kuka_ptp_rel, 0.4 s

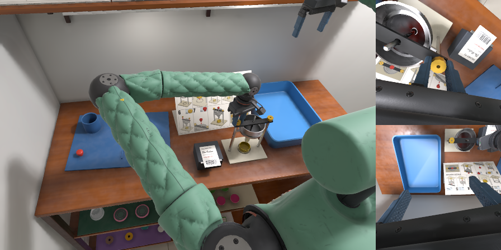R joints 129 65 -93 113 -61 113 -127, 583 -378 599, 0 0 -100, 0 100 0, 110. L joints 99 16 -98 117 95 -81 104, 554 -140 234, 0 0 -100, -6 100 0, 26. Torso joints 713. Base. Camera 16 380 1004, 59 -30 -75, -41 -91 4

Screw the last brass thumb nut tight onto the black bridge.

R: PTP_REL {A1 0.05, A2 -0.04, A3 0.03, A4 -0.06, A5 0.05, A6 0.06, A7 0.01}
L: PTP_REL {A1 -1.10, A2 0.15, A3 1.14, A4 0.06, A5 -0.73, A6 -1.22, A7 -47.64}
L: GRIP(0.0)
SET_torso({t1 -0.9})
